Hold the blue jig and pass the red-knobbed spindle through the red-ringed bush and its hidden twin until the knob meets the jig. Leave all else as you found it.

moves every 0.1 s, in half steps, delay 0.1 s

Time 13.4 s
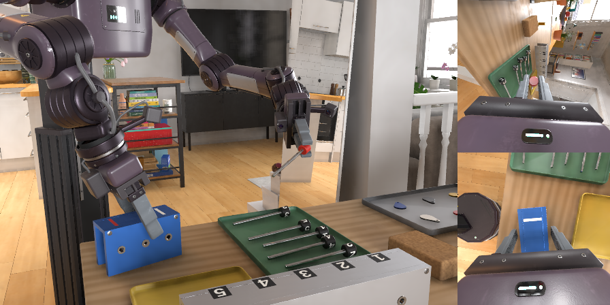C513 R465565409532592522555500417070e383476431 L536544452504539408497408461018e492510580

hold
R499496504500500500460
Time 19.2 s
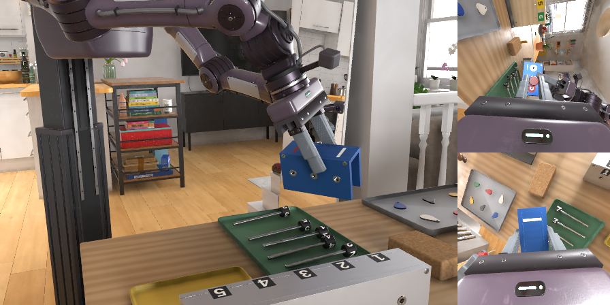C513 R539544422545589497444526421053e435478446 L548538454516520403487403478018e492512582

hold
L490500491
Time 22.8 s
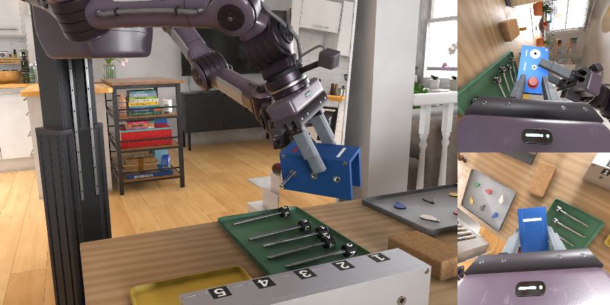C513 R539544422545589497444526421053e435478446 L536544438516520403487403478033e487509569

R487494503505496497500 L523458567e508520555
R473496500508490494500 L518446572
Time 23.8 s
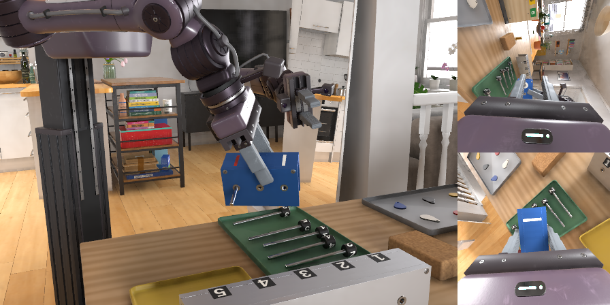C513 R510547417545587519487528405053e411480435 L541529457516520403487403478033e489515588

R422502490492466500500
R422504492492464500500
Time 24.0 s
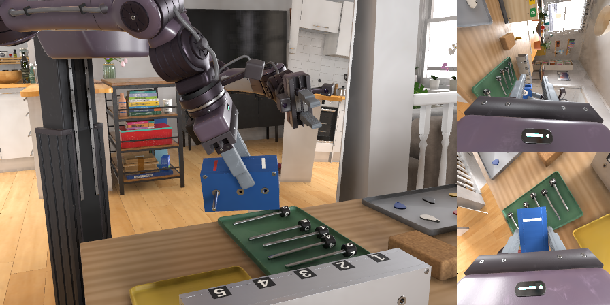C513 R502548415543588522500525403053e406479433 L541529457516520403487403478033e489515588

R422504490492464500500
R422504490492466500500e469470485
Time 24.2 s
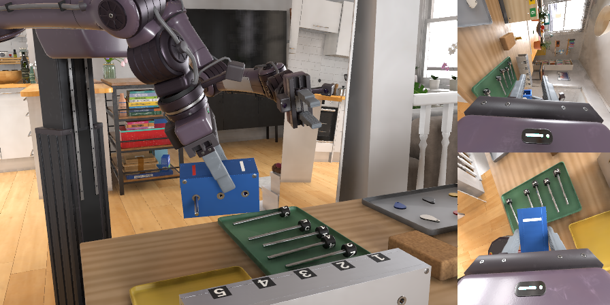C513 R493549414539588525514522403053e401478432 L541529457516520403487403478033e489515588

R422502490492466500500e469462485
R420502490492466500500e472468487
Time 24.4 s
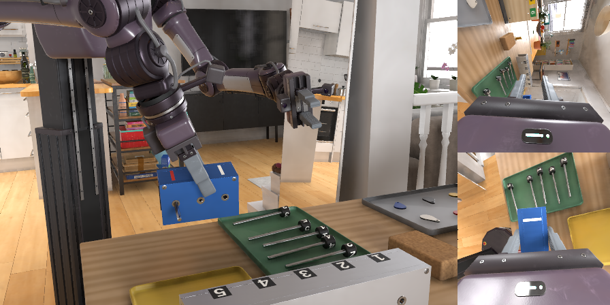C513 R485549412536589528526519405053e396474430 L541529457516520403487403478033e489515588

R420502490492464500500e475476492
R426506491492466500500e479478495
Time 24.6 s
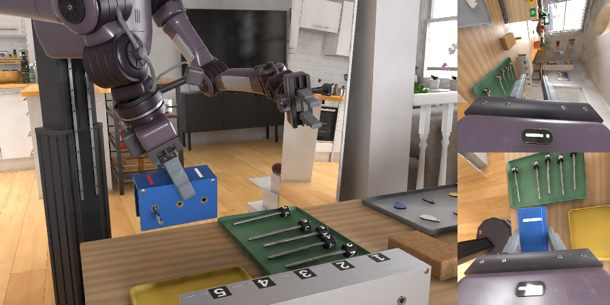C513 R476550411532590530540516409053e392471429 L541529457516520403487403478033e489515588

R432514492490470500500e478486497
R450526495488478497500e477496501
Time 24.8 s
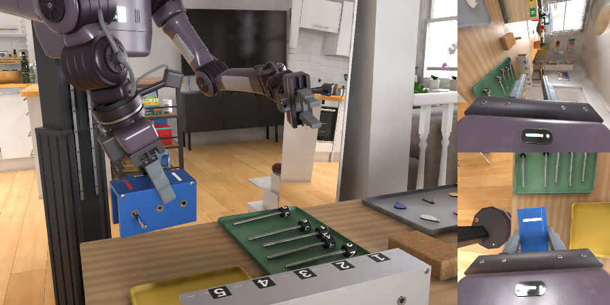C513 R468552409529591530550512414053e388469429 L541529457516520403487403478033e489515588

R471544499487490495500
R487546503487496493500
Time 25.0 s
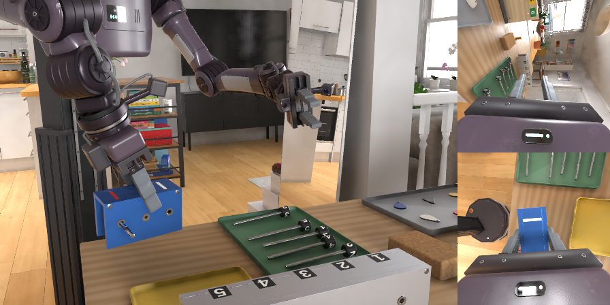C513 R465556409529591528554508416053e386469429 L541529457516520403487403478033e489515588

R495536505489500495500
R499524504493500496500
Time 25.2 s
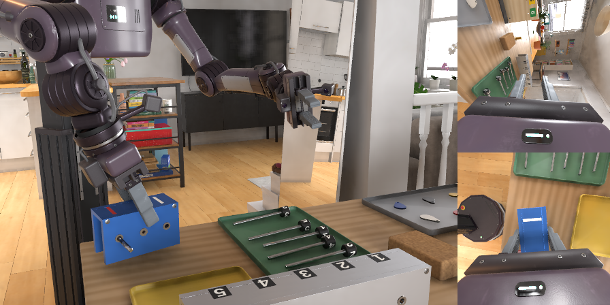C513 R465562409532592523555502416053e383470430 L541529457516520403487403478033e489515588

R497514503
R498506501
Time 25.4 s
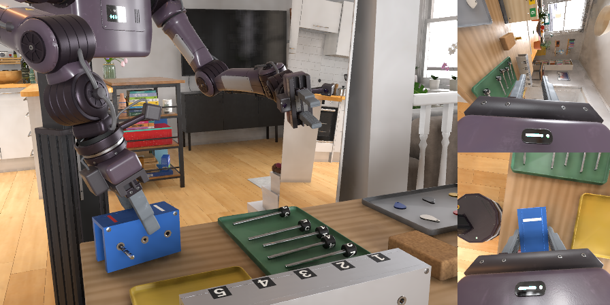C513 R464565409532592522555501417053e383471430 L541529457516520403487403478033e489515588

R500500502
hold
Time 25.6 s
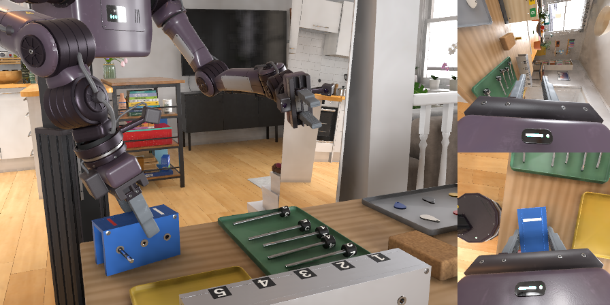C513 R465565409532592522555501417053e383471430 L541529457516520403487403478033e489515588

hold
hold
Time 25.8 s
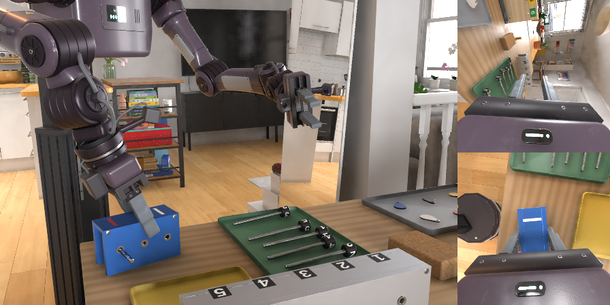C513 R465565409532592522555500417053e383471430 L541529457516520403487403478033e489515588

hold
L500498502
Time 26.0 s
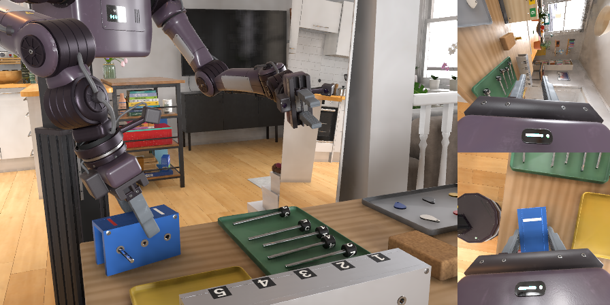C513 R465565409532592522555500417053e383471430 L541529457516520403487403478033e489515588

hold
hold
